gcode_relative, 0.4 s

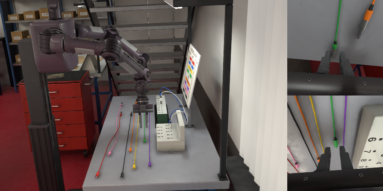R 508 -161 928, 0 -38 -92, 100 2 0, 19. L 505 481 921, -1 39 -92, -100 -2 0, 19. Base. Camera 549 -1727 1630, -2 95 -32, 100 1 -5

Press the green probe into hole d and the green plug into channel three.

T1 G91 G1 X-0.3 Y-1.5 Z-5.1 A-1.9 B-0.1 C-0.1 S19.0
T2 G91 G1 X-0.7 Y1.8 Z-5.2 A1.4 B0.0 C-0.1 S19.0
